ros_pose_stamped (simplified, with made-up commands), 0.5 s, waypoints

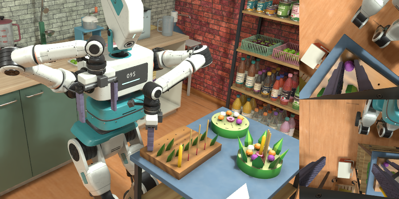R 303 -277 1107, 0 0 -100, 0 100 0, 128. L 354 -59 894, 0 0 -100, -76 65 0, 28. Base. Camera 1262 -897 1752, -66 60 -46, 66 75 3
right_pose: {position: {x: 0.3033, y: -0.2771, z: 1.1069}, orientation: {x: 0.000, y: -1.000, z: 0.000, w: 0.000}}
right_gripper: {position: 0.1280}
left_pose: {position: {x: 0.3543, y: -0.0588, z: 0.8938}, orientation: {x: 0.416, y: -0.909, z: -0.001, w: 0.001}}
left_gripper: {position: 0.0280}
base: {forward: 0.0000, left: 0.0000, turn_left: 0.000}

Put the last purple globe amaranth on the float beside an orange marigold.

left_pose: {position: {x: 0.3542, y: -0.0587, z: 0.9116}, orientation: {x: 0.415, y: -0.910, z: -0.001, w: 0.001}}
left_gripper: {position: 0.0250}
